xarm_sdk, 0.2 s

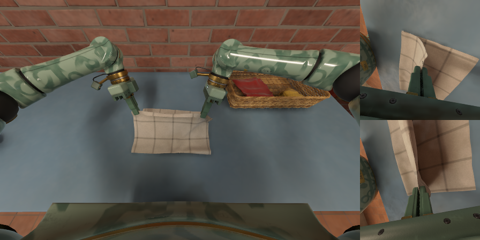R 448 -92 114, -38 25 -89, 91 -5 -40, 3. L 463 176 115, -40 -26 -88, 91 -7 -40, 3. Base. Head 0 56. Camera 164 0 496, 56 0 -83, 0 -100 0
right.set_servo_cartesian([448.1, -92.1, 114.4, -155.6, -12.2, 81.3])
right.set_gripper_position(22)
left.set_servo_cartesian([463.0, 176.3, 115.2, -155.6, 15.5, 92.4])
left.set_gripper_position(19)
base.move(0.0, 0.0, 0.0)
head.move(0.1, 56.0)

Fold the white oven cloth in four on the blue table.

right.set_servo_cartesian([465.0, -92.9, 99.7, -152.6, -11.1, 81.0])
right.set_gripper_position(43)
left.set_servo_cartesian([478.4, 174.9, 100.8, -152.4, 14.8, 93.2])
left.set_gripper_position(0)
